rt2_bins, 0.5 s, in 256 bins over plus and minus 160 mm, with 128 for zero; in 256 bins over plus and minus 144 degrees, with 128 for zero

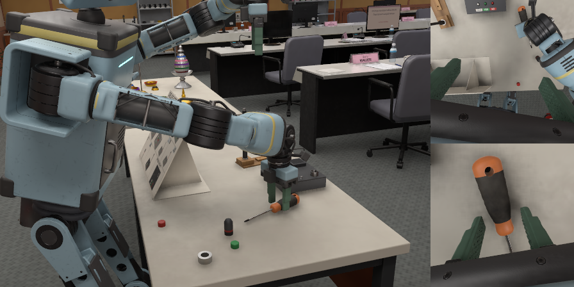R 534 -9 27, 1 0 -100, 56 -83 0, 51. L 481 91 464, 0 0 -100, 0 -100 0, 110. Base. Camera 387 -1139 608, -3 94 -33, 100 2 -4

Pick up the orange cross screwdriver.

0 128 128 122 128 128 128 137 128 128 128 128 128 128 0 128 128 128
